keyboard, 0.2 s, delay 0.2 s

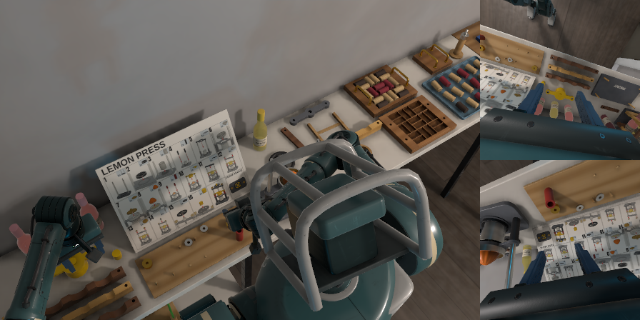R -20 1140 652, -30 74 60, -90 0 -44, 56. L -359 988 439, 0 100 0, -80 0 -60, 62. Base. Camera 1321, -1 81 58, 100 1 0

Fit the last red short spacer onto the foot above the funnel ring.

R> d1 f29 e3
